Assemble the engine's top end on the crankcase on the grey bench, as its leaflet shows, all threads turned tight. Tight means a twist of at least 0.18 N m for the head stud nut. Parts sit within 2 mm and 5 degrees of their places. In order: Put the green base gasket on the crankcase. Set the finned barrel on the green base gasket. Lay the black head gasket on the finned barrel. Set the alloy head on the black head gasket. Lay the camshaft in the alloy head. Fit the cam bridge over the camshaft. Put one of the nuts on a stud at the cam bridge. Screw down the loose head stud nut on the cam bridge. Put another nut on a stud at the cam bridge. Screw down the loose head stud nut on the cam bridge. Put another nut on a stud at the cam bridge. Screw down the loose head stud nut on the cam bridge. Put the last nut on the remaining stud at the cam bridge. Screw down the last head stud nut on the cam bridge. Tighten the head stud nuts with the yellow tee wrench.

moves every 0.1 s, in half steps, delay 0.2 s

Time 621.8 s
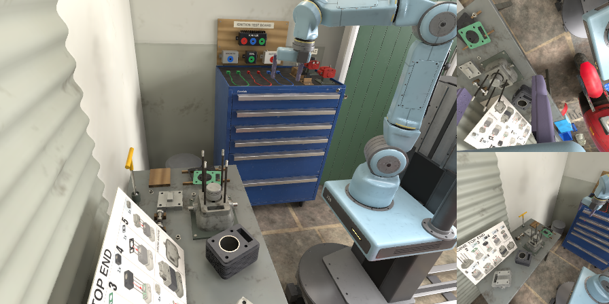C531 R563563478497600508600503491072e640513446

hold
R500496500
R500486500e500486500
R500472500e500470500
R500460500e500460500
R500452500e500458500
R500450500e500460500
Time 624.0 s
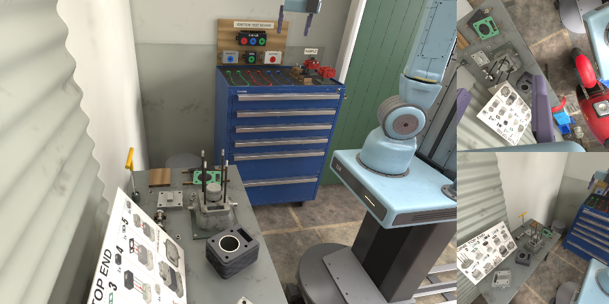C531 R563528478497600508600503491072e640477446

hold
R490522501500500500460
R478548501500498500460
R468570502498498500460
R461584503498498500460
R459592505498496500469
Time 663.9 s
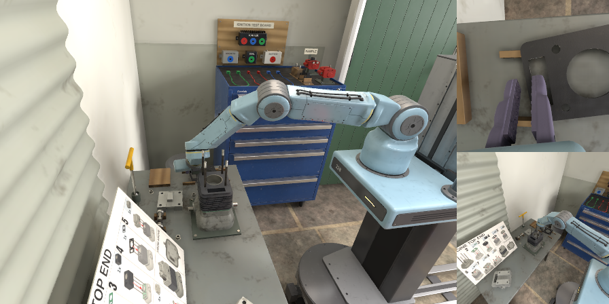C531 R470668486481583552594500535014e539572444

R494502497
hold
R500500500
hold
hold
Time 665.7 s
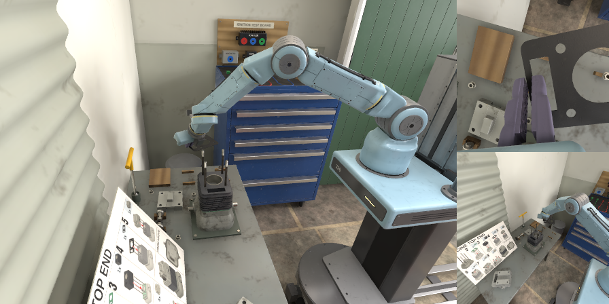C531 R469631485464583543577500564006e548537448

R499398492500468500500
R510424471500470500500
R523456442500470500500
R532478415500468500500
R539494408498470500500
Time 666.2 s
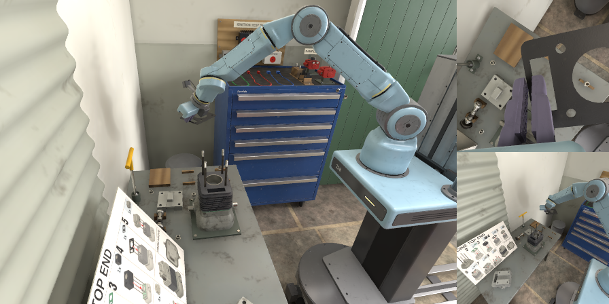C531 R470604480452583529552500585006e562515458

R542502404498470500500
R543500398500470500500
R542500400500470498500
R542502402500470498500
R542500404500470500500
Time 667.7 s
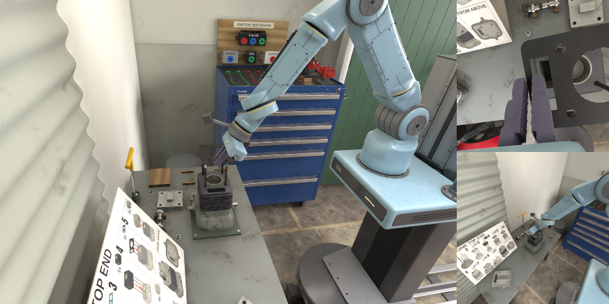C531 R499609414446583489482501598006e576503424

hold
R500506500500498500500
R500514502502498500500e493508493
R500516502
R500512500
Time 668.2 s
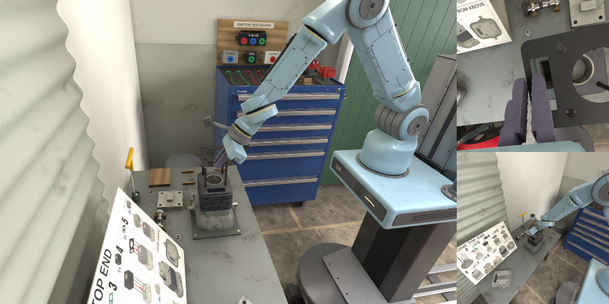C531 R498610414446583489481501598006e575504423

hold
hold
hold
R500518500506500501500
R500538500512500503500
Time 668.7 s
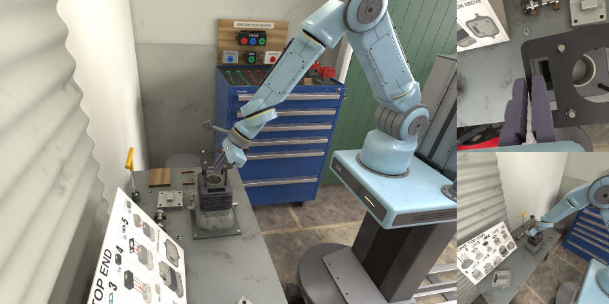C531 R498612414446583490481500598006e575505422

R500548496512500503500
R500546500508500503500
R500550500
R500550500
R500546500498500500500
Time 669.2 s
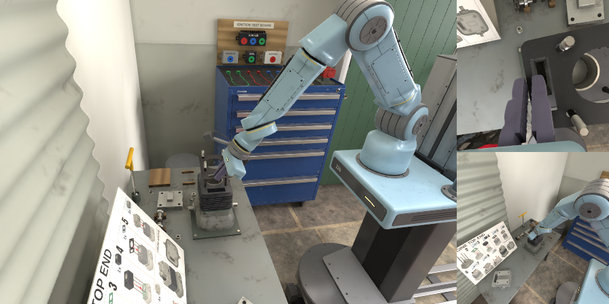C531 R498621414444583495481493598006e573513407

R500538500496500498500
R500528500492500497500
R502518500490500499500
R502508500492500499500
R500504500
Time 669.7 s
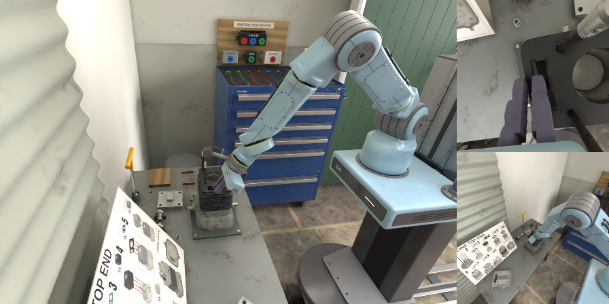C531 R498633414445583493481496598006e567522403

hold
hold
R500500500502500500510
R500500500500500500507
R500500500500500500500
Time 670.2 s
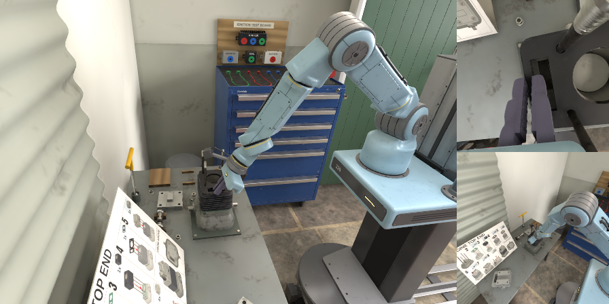C531 R498634414445583490481499598006e566522405

R500500500
R500500500502500500500
R500500502508500501500
R500496502514500504500
R500478498512500503500
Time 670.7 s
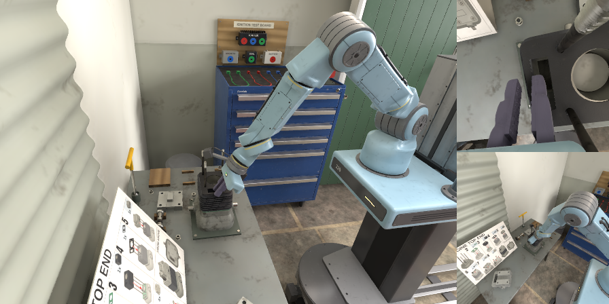C531 R498634414445583491481498598013e566523403

R500458496
R501442490500496500500
R505440474498492502500
R510454451496486503500
R513476427493480505500
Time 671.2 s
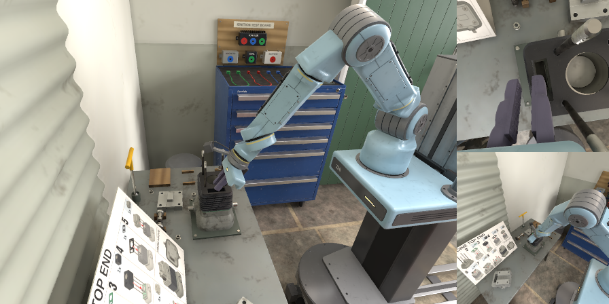C531 R498624412444583495479491597013e573514404

R515502411491474507500
R518526403491472507500
R518538405493474507500e502538448
R518540405491474509526
R518540405491472509500
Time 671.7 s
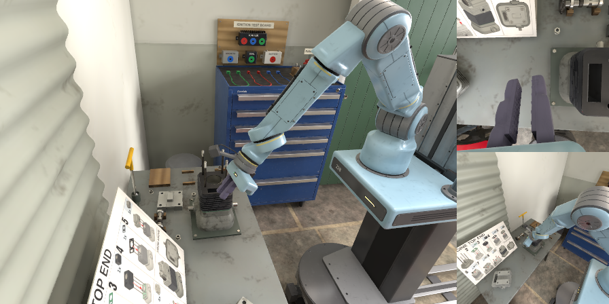C531 R503623391442579478459496591013e577517394

R517542407491472507500
R519540408491472507500
R520540406491472507500
R519540408491474507500
R519542408491474507500
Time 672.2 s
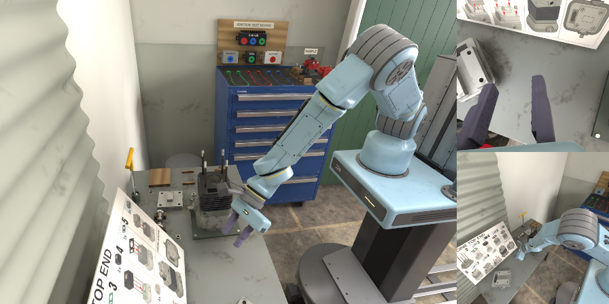C531 R507633367445572458439499579039e577527384

R519538412491474507500
R520538420493476507500
R512536449495484505500
R505532474498492502500
R501518492498496500500
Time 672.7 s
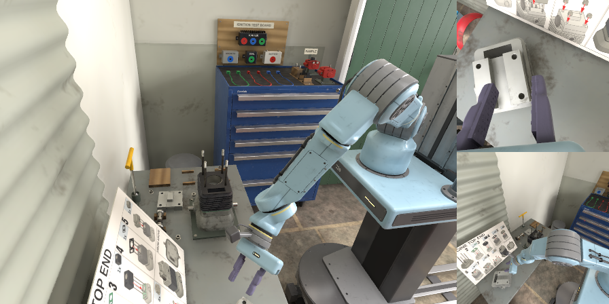C531 R512644342453565441422499562039e577541375

hold
hold
hold
R493514489e492516499
R487530478e489534495
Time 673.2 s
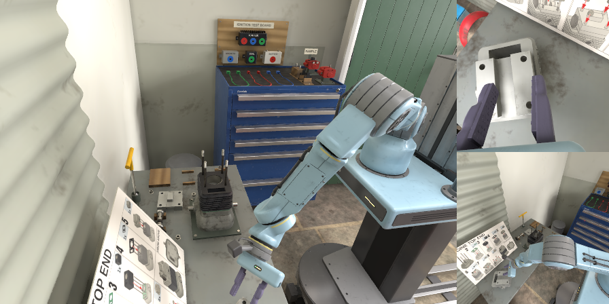C531 R513648339455564438419499559039e576545373

R485540478e491540491
R490536487e493536493
R495532495e495530495
R500530498500500500461e497526496
R502518496e499516496
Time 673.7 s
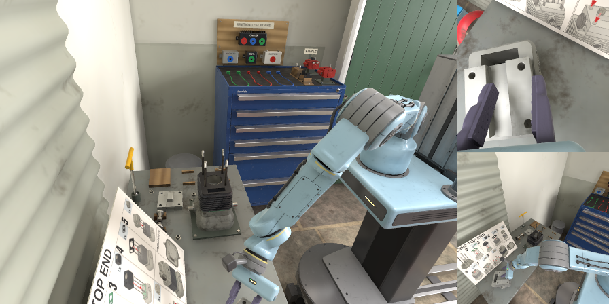C531 R510657335455564438419499559039e574555372

R506506497e502504496
Re504498497
hold
hold
hold
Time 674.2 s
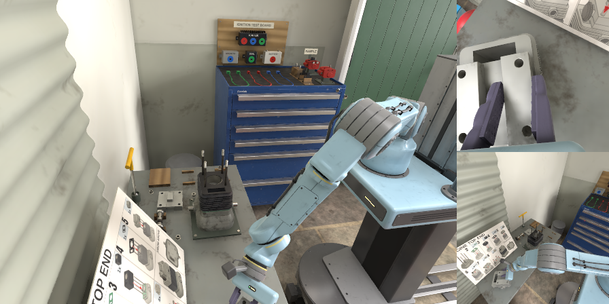C531 R510660334455564438419499559030e574557371

hold
R502498498500500500500
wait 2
R502474498
R502446498500496500500
R500412496498492500500
R500394502496488500500
R500388500496486500500
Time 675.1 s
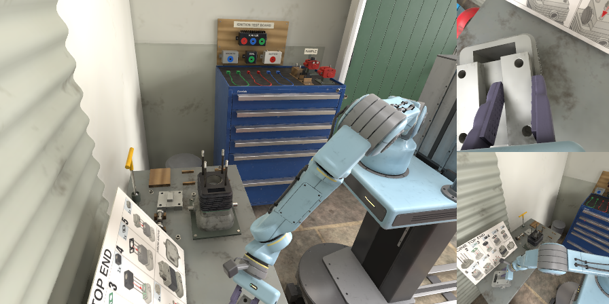C531 R511656334455565439418498558030e575553371

R502386500496486500500
R500388498496486500500
R500386500496486498500
R500384500496486498500
R499386506496484500500
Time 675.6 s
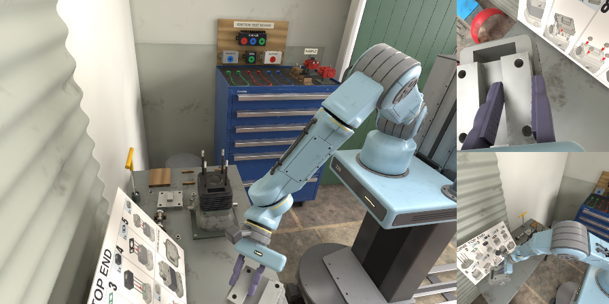C531 R512629334463565434412498547030e578531380

R496394520496482500500
R489402537496482498500
R481418560496482498500
R476438578496482500500
R473460591496482500500
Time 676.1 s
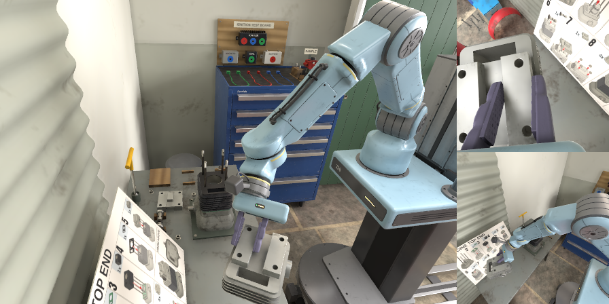C531 R511602338475565428405498531030e581514393

R472478597498484498500
R470488599498486498500
R470492601498486498500
R470492601498484498500
R472492599498486498500
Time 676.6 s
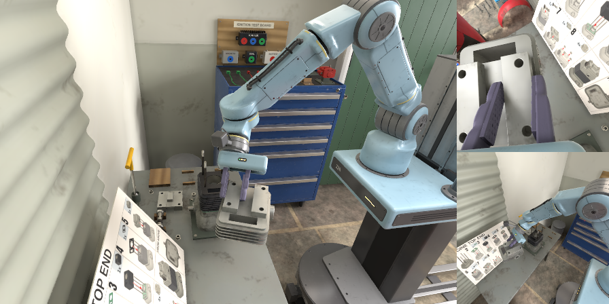C531 R504594365489565425401499514030e572511411

R472492599496486498500
R472494599498486498500
R472494599498486498500
R472494599498486498500
R472494599498486498500
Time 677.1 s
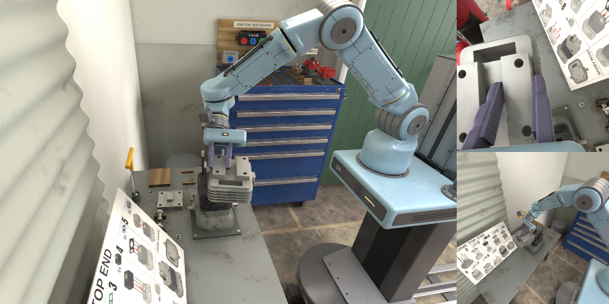C531 R496594392500566425400499499030e562516427

R472494597498486498500
R474494596498486498500
R477498590500488498500
R482506564500492498500
R490512535498496498500
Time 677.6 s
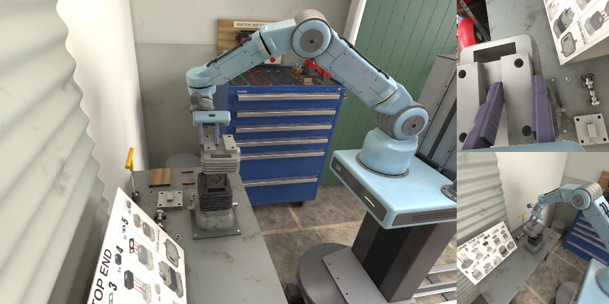C531 R488594418512566425401499484030e553526444

R499508510498498498500
hold
R502494500
hold
R502496502499500494500
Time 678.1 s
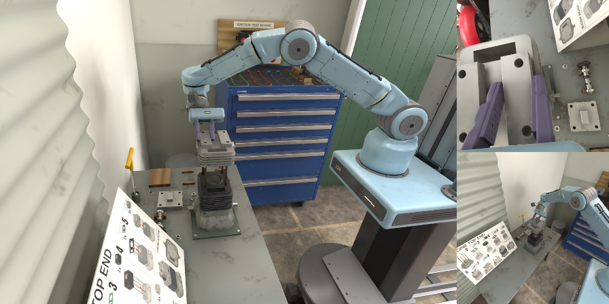C531 R486596425514566426402499481030e551529447

R504500500
R502506500499500494500
R502508500
R502506502
hold
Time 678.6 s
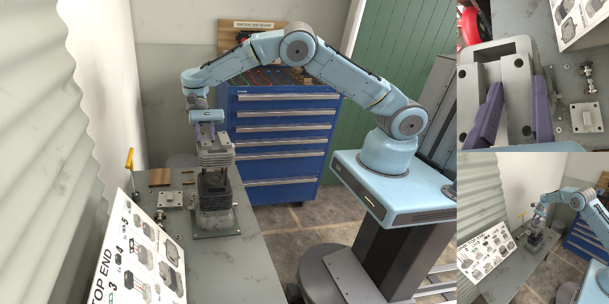C531 R486598425515565425402501481030e551531447

R502498500
hold
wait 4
R504494502
hold
hold
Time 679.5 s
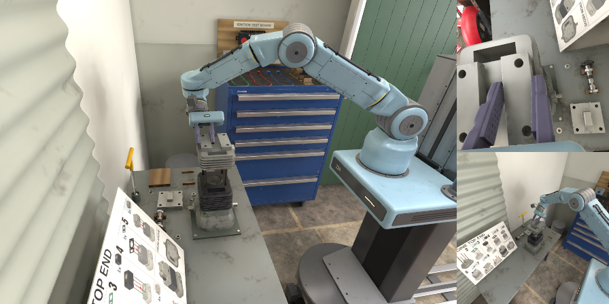C531 R486599425515565425402501481030e550531447

hold
R502514500
R502534500
R502546500
R502544502
R502548502
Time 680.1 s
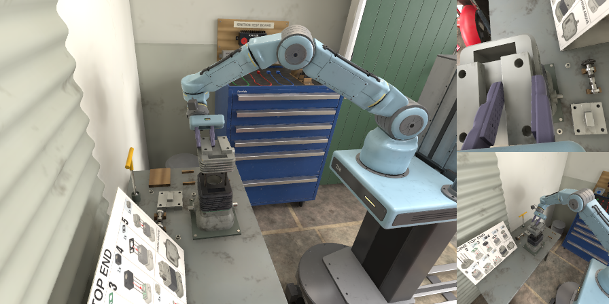C531 R486605425515565425402500481030e548535447

R502546502
R502540500
R502530500
R502522502
R502512502
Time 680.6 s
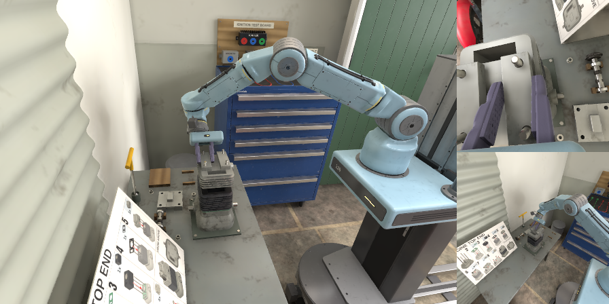C531 R486617425515565425402500481030e546541446

R502502502
hold
hold
R504500500500500498510
R504500500500500498507
